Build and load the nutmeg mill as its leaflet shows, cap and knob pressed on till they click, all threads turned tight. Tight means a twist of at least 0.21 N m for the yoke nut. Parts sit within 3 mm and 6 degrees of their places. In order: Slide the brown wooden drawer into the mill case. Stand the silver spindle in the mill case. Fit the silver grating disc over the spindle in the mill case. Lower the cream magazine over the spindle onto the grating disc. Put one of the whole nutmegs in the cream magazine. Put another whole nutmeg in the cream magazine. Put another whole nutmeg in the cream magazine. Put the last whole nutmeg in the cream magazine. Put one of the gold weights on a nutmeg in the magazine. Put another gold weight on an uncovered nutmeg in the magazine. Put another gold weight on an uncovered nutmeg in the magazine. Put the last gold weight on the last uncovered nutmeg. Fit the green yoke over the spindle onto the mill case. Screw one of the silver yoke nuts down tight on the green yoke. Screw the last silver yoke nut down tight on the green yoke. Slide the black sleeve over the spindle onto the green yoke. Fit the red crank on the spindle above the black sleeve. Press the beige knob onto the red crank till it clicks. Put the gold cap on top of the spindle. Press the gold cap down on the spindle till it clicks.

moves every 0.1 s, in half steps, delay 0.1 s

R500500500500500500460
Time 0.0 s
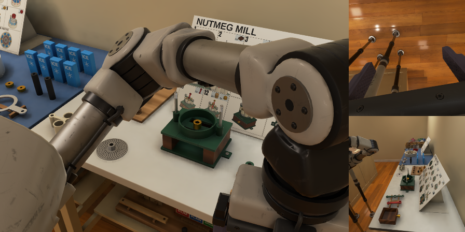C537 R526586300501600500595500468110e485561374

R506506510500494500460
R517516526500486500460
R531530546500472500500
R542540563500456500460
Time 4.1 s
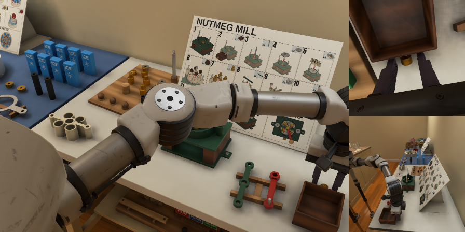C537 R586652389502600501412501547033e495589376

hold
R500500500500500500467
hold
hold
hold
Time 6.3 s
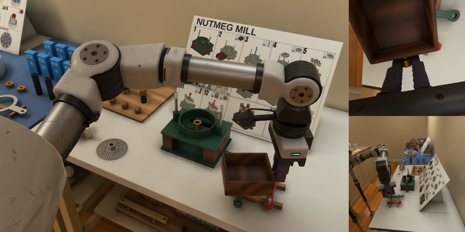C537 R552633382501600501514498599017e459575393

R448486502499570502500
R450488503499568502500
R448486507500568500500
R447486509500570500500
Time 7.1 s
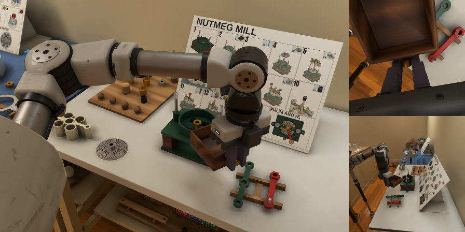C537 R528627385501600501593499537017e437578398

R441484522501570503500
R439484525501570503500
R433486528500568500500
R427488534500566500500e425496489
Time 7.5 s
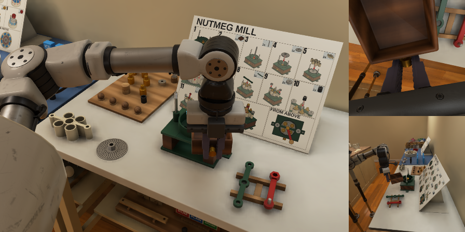C537 R515624390501600501599500485017e424581398

R439500530502554501500e438492488
R461522519502532501500e462508494
R482528511499514502500
hold
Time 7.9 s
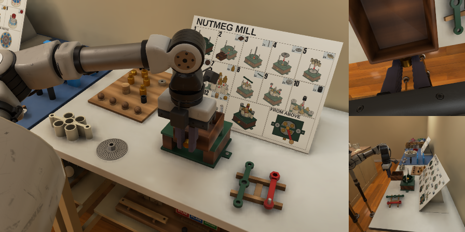C537 R504626395500600501588500453017e414582397

hold
hold
hold
R483500490501494498500
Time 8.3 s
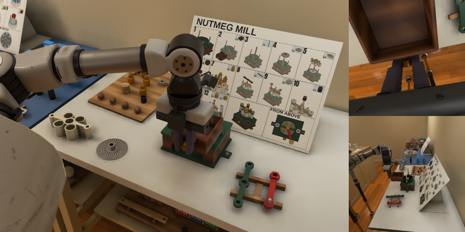C537 R504627396500600501588500453017e414582397

R463506481501488498500
R454532476500486500500
R457560475500486500500
R471580483500490500500
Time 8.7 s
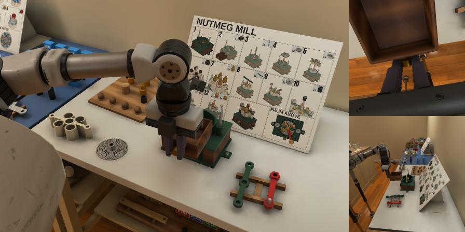C537 R496632392500600501592500460017e404585395

R486586492
R495572497
R498552499
R500526500
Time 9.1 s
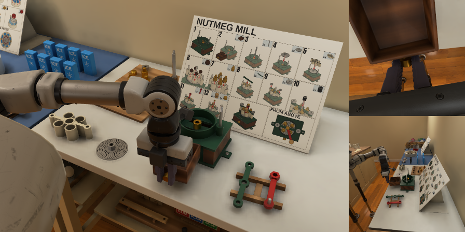C537 R493648390500600501593500463017e402593395

R500506500500498500500
hold
hold
hold
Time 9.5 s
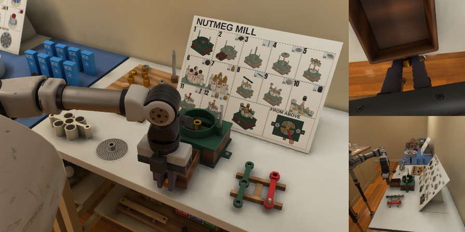C537 R493650390500600501593500464017e402593395

R501500503
R502500504
R503500506
R504500509
R506500510
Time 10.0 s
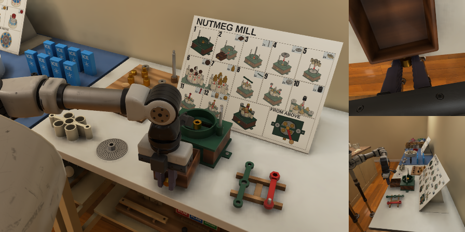C537 R493650391500600501593500464017e403593395

R507500508
R508498507
R509498508
R509500508
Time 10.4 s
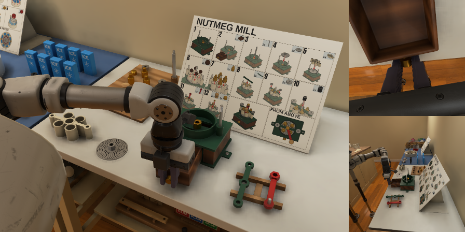C537 R495650393500600501593500464017e404593396

R507500508502502501500
R504500509
R501498510501504498500
hold
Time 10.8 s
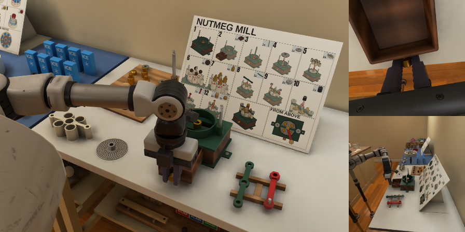C537 R496650395500600501593501463017e405593396

hold
R501500503500502500500
R501502519500510500500
R502504536500516500500
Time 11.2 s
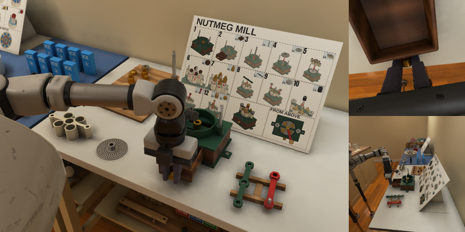C537 R496650396500600501592500461017e405594396

R511504553500514500500
R522502561502510501500
R529500563
R531500559
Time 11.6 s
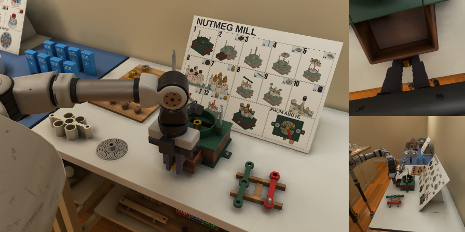C537 R499651408500600501588501452017e410594398

R525500549
R518500533
R509500517
R503500506
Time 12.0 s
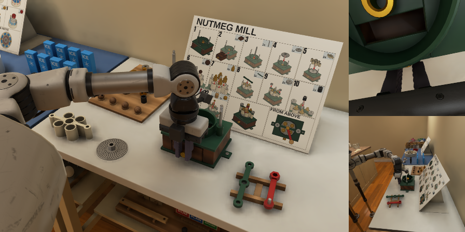C537 R504651417500600501588501453017e415594399

R502500501500500500500
R500500500
R500500500500500500511
hold
hold
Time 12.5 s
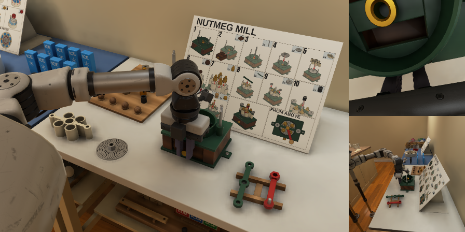C537 R504651417500600501588501452017e415594399

hold
hold
hold
R500498500
R500484500
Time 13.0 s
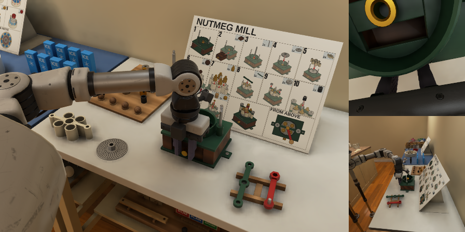C537 R504651417500600501588501452028e415594399

R500464500
R500440500
R500424500
R500414500
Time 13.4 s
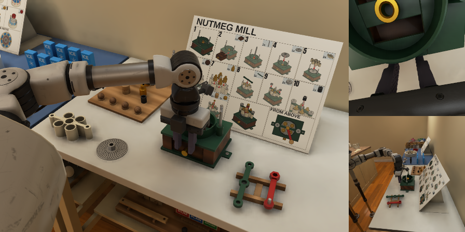C537 R504641417500600501588501453028e416588398

R498408499
R500408500
R500414500
R500432500
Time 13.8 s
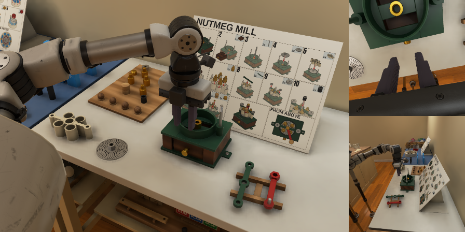C537 R504621417500600501588500452028e417579397

R500450500
R500474500
hold
hold
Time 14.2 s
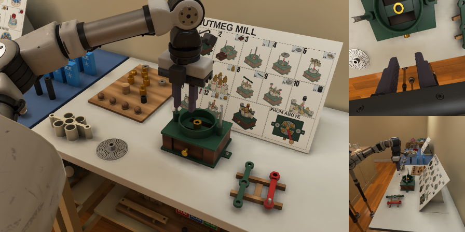C537 R504612417500600501588500452028e418575396

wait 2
B501501500
B506506500
B512513500
B519519500
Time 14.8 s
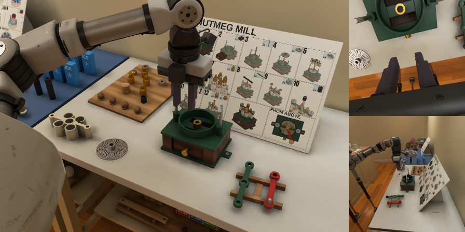C537 R503612420500600501588501452028e417575399

B524525500
B529530500
B533534500
B537537501
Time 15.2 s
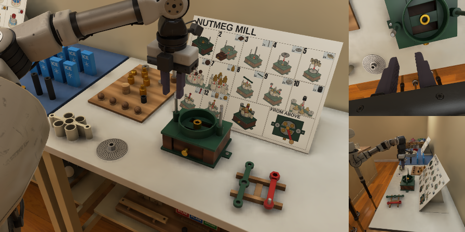C537 R495612435500600501588501452028e409575415

B539539501
B540540500
B540541500
B539540500
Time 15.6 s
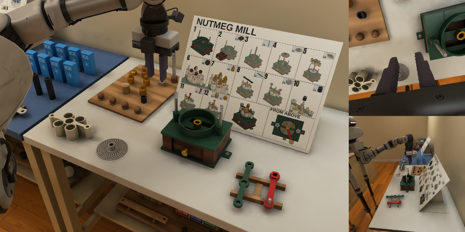C537 R484612458500600501588500452028e398575437

B537538500
B534534500
B530530500
B525526501
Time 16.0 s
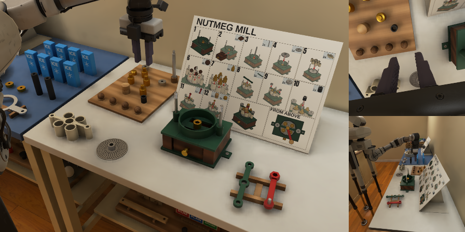C537 R474612477500600501588500452028e388575456

B520521501
B514514500
B508507500
hold
